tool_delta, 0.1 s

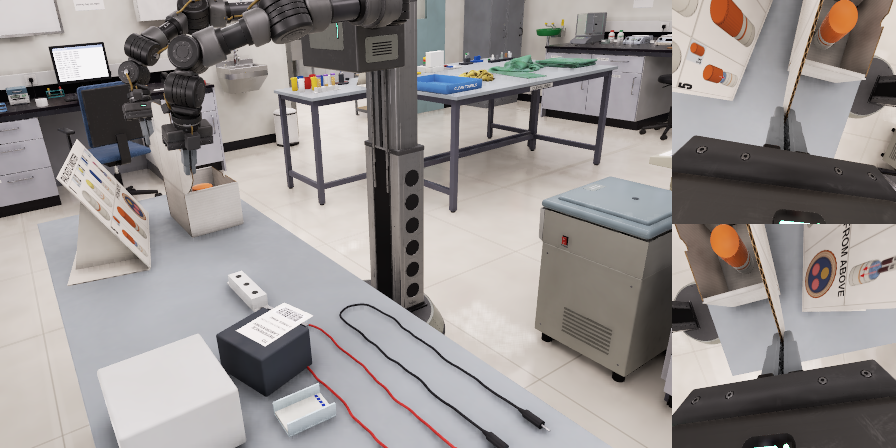R -605 357 1617, 13 96 -26, -86 -3 -52, 2. L -391 357 1271, -17 96 23, 84 2 54, 2. Base. Camera 580, -2 38 92, 100 6 0

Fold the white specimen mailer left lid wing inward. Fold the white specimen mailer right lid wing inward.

R500498500499500502498 L500501500501500498498 B500500500
